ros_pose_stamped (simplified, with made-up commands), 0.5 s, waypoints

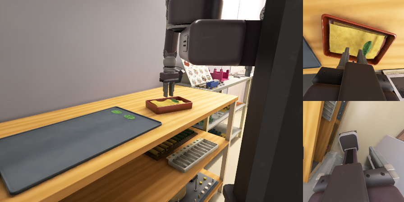R 321 -140 1098, 0 0 -100, 0 -100 0, 94. L 543 221 944, 0 0 -100, 55 -83 0, 28. Base. Camera -437 267 1195, 96 5 -29, 5 -100 2
right_pose: {position: {x: 0.3212, y: -0.1399, z: 1.0976}, orientation: {x: -1.000, y: 0.000, z: 0.001, w: 0.000}}
right_gripper: {position: 0.0940}
left_pose: {position: {x: 0.5432, y: 0.2209, z: 0.9438}, orientation: {x: 0.957, y: 0.290, z: 0.001, w: 0.002}}
left_gripper: {position: 0.0275}
base: {forward: 0.0000, left: 0.0000, turn_left: 0.000}

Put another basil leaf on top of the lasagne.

right_pose: {position: {x: 0.3213, y: -0.1387, z: 1.0978}, orientation: {x: -1.000, y: 0.000, z: 0.001, w: 0.000}}
left_pose: {position: {x: 0.4140, y: 0.3752, z: 0.9223}, orientation: {x: 0.907, y: 0.421, z: -0.001, w: 0.002}}
